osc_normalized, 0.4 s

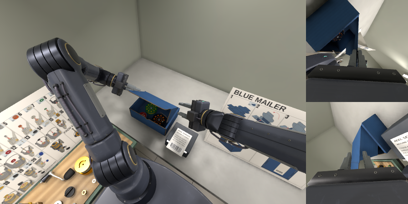R 384 119 188, 29 79 -54, -59 -29 -75, 33. L 385 362 159, 33 -88 -34, 69 -3 73, 4. Base. Head 33 52. Camera 35 42 667, 52 33 -79, 54 -84 0

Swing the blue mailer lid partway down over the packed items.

[0.053, 0.066, 0.130, -0.287, -0.115, 0.188, 1.00, 0.000, 0.000, 0.000, 0.000, 0.000, 0.000, 0.90, 0.000, 0.000, 0.000, 0.000, 0.000]
